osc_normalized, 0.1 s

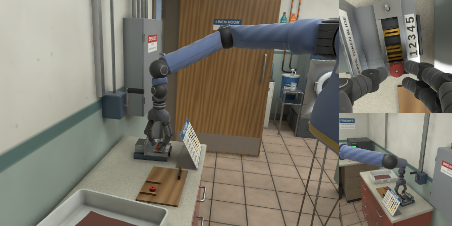R 701 -506 98, 1 0 -100, -94 35 -1, 24, tips 0 -24 177, 15 23 178, -15 22 178. Camera 676 745 650, -2 -95 -30, -100 1 3

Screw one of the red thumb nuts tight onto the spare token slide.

[0.003, -0.002, -0.003, -0.006, -0.004, 0.279, 0.69, 0.000, 0.000, 0.000, 0.000, 0.000, 0.000, 0.000, 0.000, 0.000]
